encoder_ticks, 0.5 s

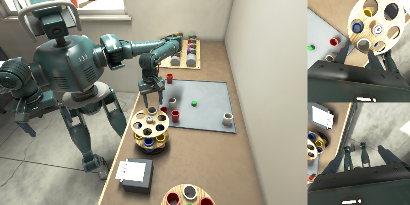R joints 122 36 -95 104 -61 97 -111, 398 -124 333, 0 0 -100, 0 -100 0, 110. L joints 87 74 -74 130 92 -94 -136, 364 280 209, 16 -3 -99, -20 -98 0, 59. Torso joints 359. Base. Camera 905 37 777, -66 30 -69, 46 88 -6
3437,2453,970,3226,1351,3157,783,110,3041,2892,1209,3528,3093,976,499,59,359,0,0,2048

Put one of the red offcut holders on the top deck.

3438,2453,970,3226,1351,3158,783,110,2936,3070,1155,3543,3061,1033,500,59,358,0,0,2048
